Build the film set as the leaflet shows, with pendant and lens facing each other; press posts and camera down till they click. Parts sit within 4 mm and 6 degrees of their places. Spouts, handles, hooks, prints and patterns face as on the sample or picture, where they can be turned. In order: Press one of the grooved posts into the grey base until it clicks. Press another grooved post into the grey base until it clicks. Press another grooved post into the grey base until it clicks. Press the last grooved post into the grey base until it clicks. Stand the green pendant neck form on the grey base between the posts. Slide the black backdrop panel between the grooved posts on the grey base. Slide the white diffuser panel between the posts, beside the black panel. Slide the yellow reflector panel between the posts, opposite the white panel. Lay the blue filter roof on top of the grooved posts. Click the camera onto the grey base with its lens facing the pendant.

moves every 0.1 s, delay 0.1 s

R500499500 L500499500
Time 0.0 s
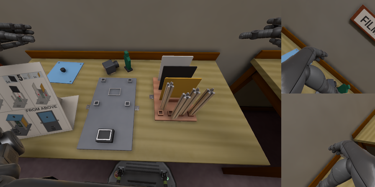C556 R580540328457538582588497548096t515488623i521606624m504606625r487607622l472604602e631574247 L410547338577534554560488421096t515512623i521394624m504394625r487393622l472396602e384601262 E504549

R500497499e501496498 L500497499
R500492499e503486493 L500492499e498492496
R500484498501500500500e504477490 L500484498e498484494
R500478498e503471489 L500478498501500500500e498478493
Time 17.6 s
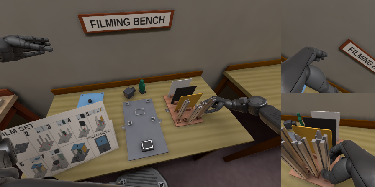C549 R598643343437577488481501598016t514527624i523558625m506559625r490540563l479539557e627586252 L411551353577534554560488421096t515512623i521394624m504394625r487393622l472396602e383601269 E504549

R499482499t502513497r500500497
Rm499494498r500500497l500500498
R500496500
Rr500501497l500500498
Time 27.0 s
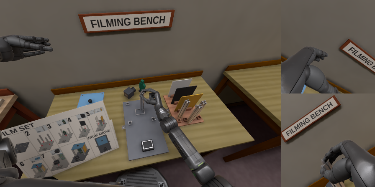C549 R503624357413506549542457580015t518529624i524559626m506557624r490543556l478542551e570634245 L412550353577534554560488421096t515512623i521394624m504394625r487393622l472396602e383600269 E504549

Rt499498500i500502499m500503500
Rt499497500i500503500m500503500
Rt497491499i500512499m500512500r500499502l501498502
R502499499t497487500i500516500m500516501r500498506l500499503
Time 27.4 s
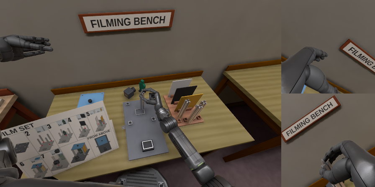C549 R503624356413506549542457580021t519526624i524562626m506561624r490543556l478542551e569634245 L412550353577534554560488421096t515512623i521394624m504394625r487393622l472396602e383600269 E504549

R509499495t497491500m500514501r500499505l501498505
R516498491t498496501m500508501r500499503
R517498491497501498500t499500500r500500502l500500502
R513499493495502496500r500500502l500500502
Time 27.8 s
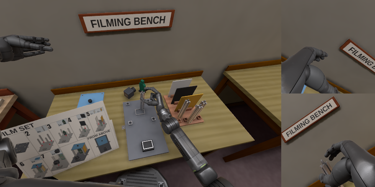C549 R507624354413506549542457580046t515515625i524577626m506576625r490541561l479540556e573633242 L412550353577534554560488421096t515512623i521394624m504394625r487393622l472396602e384600269 E504549

R508501495491503493500r500500502
R505502498488504490500r500500502
R501502501486504489500r500500502l500500502
R499502503486505489500e483502500
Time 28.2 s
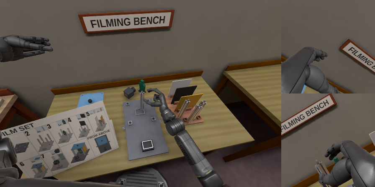C549 R510625353417523551541464584046t515516624i524577626m506577626r490541564l478540558e571634238 L412550353577534554560488421096t515512623i521394624m504394625r487393622l472396602e383600269 E504549

R500504503485505490500r500500502
R502507501485505490500r500499501l501499501
R503511498485505490500r500499501
R503513496485505490500e494500507
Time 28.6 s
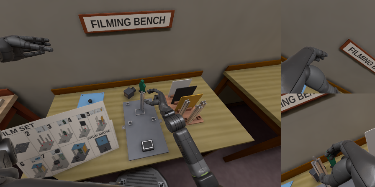C549 R510629353426546549543476587046t515516624i524577626m506577626r490541566l479539560e564635239 L412551353577534554560488421096t515512623i521394624m504394625r487393622l472396602e384601269 E504549

R502514497484505490500e502499514
R501514499484505491500e503497520
R498513501484504491500e500496524
R496511503485504492500e499495528
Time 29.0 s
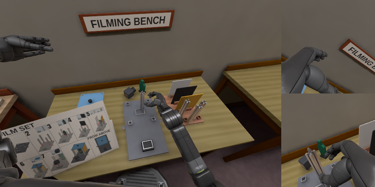C549 R511635352437565542547490588046t515516624i524577626m506577626r490540566l479539560e565634246 L412551353577534554560488421096t515512623i521394624m504394625r487393622l472396602e383600269 E504549

R495509503488504493500e498495526
R496506503491503495500e498495519
hold
R500500500
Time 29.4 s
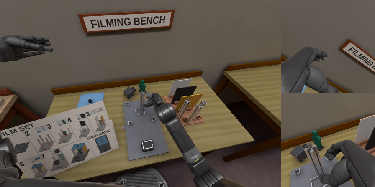C549 R510639353444576534551499586046t515516624i524577626m506577626r490540566l479539560e564633253 L412551353577534554560488421096t515512623i521394624m504394625r487393622l472396602e384600269 E504549

hold
hold
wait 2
R502499500
hold
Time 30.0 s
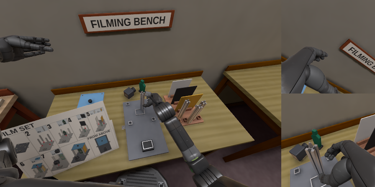C549 R509640353445577533551500586046t515516624i524577626m506577626r490540566l479539560e564632254 L412551353577534554560488421096t515512623i521394624m504394625r487393622l472396602e384601269 E504549

R502500500
hold
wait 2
R498504502499499500500t500505500i500494500m500494500e506498506
R494510504e510496511
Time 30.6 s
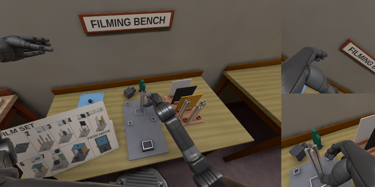C549 R510640353445577533551500586046t515516624i524577626m506577626r490540566l479539560e564632253 L412551353577534554560488421096t515512623i521394624m504394625r487393622l472396602e384601269 E504549

R491515507i500494499e510495513
R490517507t500504500i500493500m500494500e507495513
R490515506t500504500i500494500m500494500e506494513
R492512505m500494500e506494512
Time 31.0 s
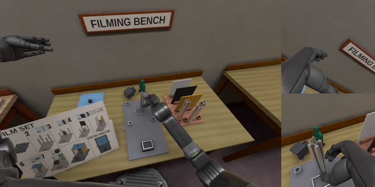C549 R506645355445577532550500587034t515521624i524570625m506570626r490540566l479539560e568630258 L412551353577534554560488421096t515512623i521394624m504394625r487393622l472396602e383600269 E504549

Rt500504500i500494500m500494500
R500502501t499504500i500494500m500494500
Rt499504500i500494500m500494500
Rt500504500i500494500m500494500
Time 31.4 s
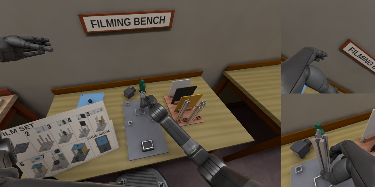C549 R504649357445577532550500587022t515526624i524563626m506562626r490540566l479539560e570629261 L412551353577534554560488421096t515512623i521394624m504394625r487393622l472396602e384601269 E504549

Rt500499500i500494500m500494500
R500499499t500503499i499498499m500498499
Rt501509498i499497498m500497497r500500498l500501498
Rt501516496i499497498m500497497r500500497l500500497
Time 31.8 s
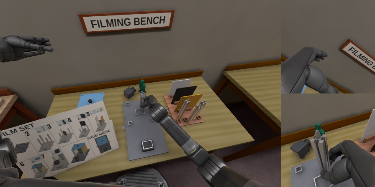C549 R504649357444577532550500587018t515525625i524558626m506558626r490540566l479539560e569629261 L412551353577534554560488421096t515512623i521394624m504394625r487393622l472396602e384601269 E504549

Ri499495498m500495497l501500497
Ri499494498m500494498r500500497l501500497
Ri499493498r500500497
R501498500l500500498
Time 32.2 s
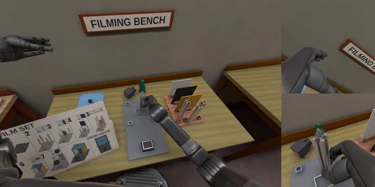C549 R504649357445577532550500587016t515528624i524559625m506559625r490540563l479539557e569629261 L412551353577534554560488421096t515512623i521394624m504394625r487393622l472396602e384601269 E504549

R501493500m499493497r500500497l500500498
R501487500
R501479500r500501497l500501498e507494511
R501475499e512490517
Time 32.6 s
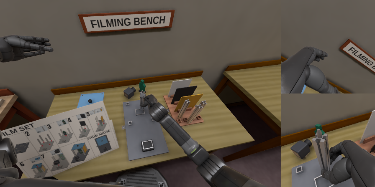C549 R504647357445577532550500587016t515528624i524558626m506559626r491540560l479539554e569629262 L412551353577534554560488421096t515512623i521394624m504394625r487393622l472396602e384601269 E504549

R502477500e510491515
R502484500t502513497r499501498l500501498
R500490499
hold
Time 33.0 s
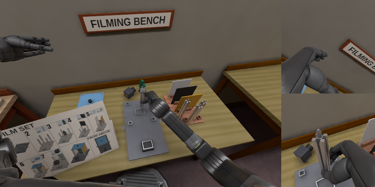C549 R504638357445577532550500587016t515528624i524558626m506559626r490541557l479540552e573626267 L412551353577534554560488421096t515512623i521394624m504394625r487393622l472396602e383600269 E504549

hold
Rr500502499l500501500
R502499500500499500500
R501497500500496500500
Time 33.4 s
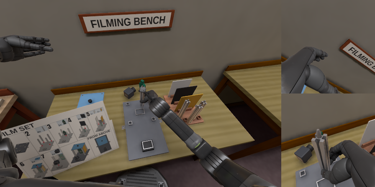C549 R504638357444577531549500587016t515528624i524558626m506559626r490543556l478542551e573625267 L412551353577534554560488421096t515512623i521394624m504394625r487393622l472396602e384600269 E504549

R500495501500493500500
R497497503500488501500
R493500506500484500500
R486503510500482500500
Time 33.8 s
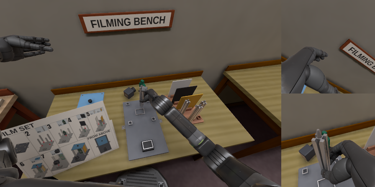C549 R502637358441577524538500593016t515528624i524558626m506559626r490543556l478542551e576624269 L412551353577534554560488421096t515512623i521394624m504394625r487393622l472396602e384600269 E504549

R477505514500481500500
R466504518500482501500
R459501521500482501500
R458500520500481500500
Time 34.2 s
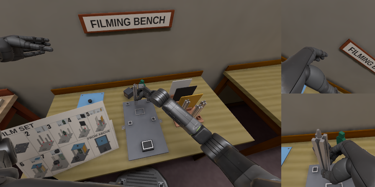C550 R488639365436577505509501600016t515528624i524558626m506559626r490543556l478542551e572616282 L412551353577534554560488421096t515512623i521394624m504394625r487393622l472396602e383600268 E504549

R464500518500481500500e478474533
R477502512501484500500e485478525
R490504506501488500500
R497507501500493500500 L502498498
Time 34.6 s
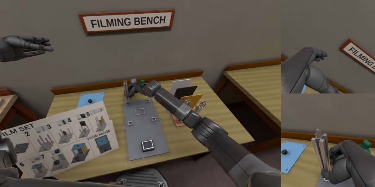C550 R478641370437577491487500599016t515528624i524558626m506559626r490543556l478542551e567608291 L412551353577534554560488421096t515512623i521394624m504394625r487393622l472396602e384600268 E504549

R499507499500497501500
R500504499
R501501499
hold
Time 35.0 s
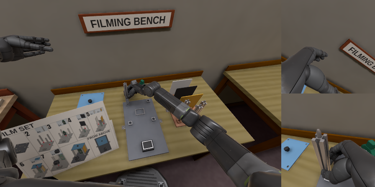C550 R477643370437577489483500598016t515528624i524558626m506559626r490543556l478542551e565607292 L412551353577534554560488421096t515512623i521394624m504394625r487393622l472396602e384600268 E504549

hold
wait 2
R502498498
hold
hold
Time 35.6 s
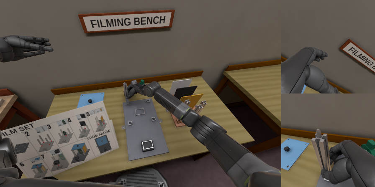C550 R477643370437577489483500599016t515528624i524558626m506559626r490543556l478542551e565608292 L412551353577534554560488421096t515512623i521394624m504394625r487393622l472396602e384600268 E504549

hold
R500499499
R499501499500500499500
R499502499
R500503499
R501503499
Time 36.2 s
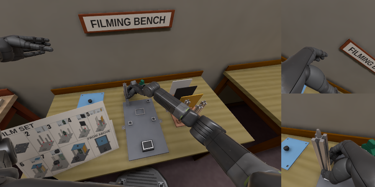C550 R477645370437577489483501599016t515528624i524558626m506559626r490543556l478542551e564608292 L412551353577534554560488421096t515512623i521394624m504394625r487393622l472396602e384600268 E504549

R501503499
R501503499
R501503499
R501503499
